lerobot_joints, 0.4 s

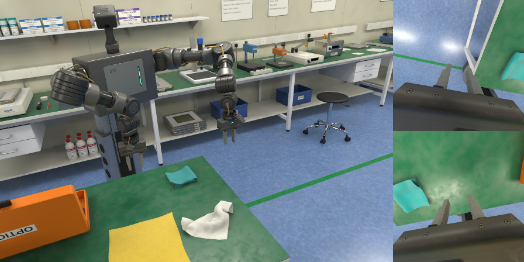R joints 103 21 -124 126 -59 -7 32, 401 -176 128, 0 0 -100, -38 -92 0, 42. L joints 99 27 -119 87 -65 9 -52, 574 256 133, 0 0 -100, -37 -93 0, 35. Torso joints 785. Base. Camera 1355 -670 777, -67 61 -43, 69 72 -6
{"right_j1.pos": 103.1, "right_j2.pos": 20.9, "right_j3.pos": -124.1, "right_j4.pos": 126.5, "right_j5.pos": -59.3, "right_j6.pos": -6.5, "right_j7.pos": 32.4, "right_grip.pos": 38, "left_j1.pos": 98.8, "left_j2.pos": 27.0, "left_j3.pos": -119.4, "left_j4.pos": 86.7, "left_j5.pos": -65.3, "left_j6.pos": 9.2, "left_j7.pos": -52.2, "left_grip.pos": 31, "t1.pos": 785.0, "forward.pos": 0.0, "left.pos": 0.0, "turn_left.pos": 0.0}

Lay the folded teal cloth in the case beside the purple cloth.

{"right_j1.pos": 100.2, "right_j2.pos": 9.0, "right_j3.pos": -121.6, "right_j4.pos": 112.4, "right_j5.pos": -58.8, "right_j6.pos": -1.5, "right_j7.pos": 32.5, "right_grip.pos": 38, "left_j1.pos": 98.7, "left_j2.pos": 27.0, "left_j3.pos": -119.4, "left_j4.pos": 86.7, "left_j5.pos": -65.2, "left_j6.pos": 9.1, "left_j7.pos": -52.2, "left_grip.pos": 31, "t1.pos": 786.1, "forward.pos": 0.0, "left.pos": 0.0, "turn_left.pos": 0.0}
